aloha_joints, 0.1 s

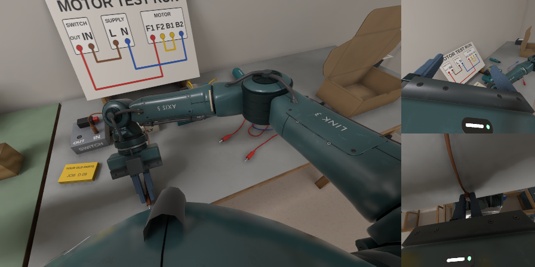R joints 81 -7 -99 74 -61 93 68, 288 95 26, -60 -11 -79, 20 -98 -1, 11. L joints 53 53 22 139 -97 88 2, 354 257 459, 87 -49 -7, -47 -77 -42, 110. Torso joints 372. Base. Head -9 49. Camera 107 -11 447, 65 -10 -75, -15 -99 0
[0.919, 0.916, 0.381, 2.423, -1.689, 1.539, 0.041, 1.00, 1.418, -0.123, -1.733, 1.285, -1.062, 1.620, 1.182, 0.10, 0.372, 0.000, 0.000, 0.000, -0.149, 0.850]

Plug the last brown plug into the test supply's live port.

[0.918, 0.916, 0.382, 2.423, -1.689, 1.539, 0.040, 1.00, 1.517, -0.095, -1.686, 1.413, -1.100, 1.581, 1.226, 0.00, 0.372, 0.000, 0.000, 0.000, -0.148, 0.850]
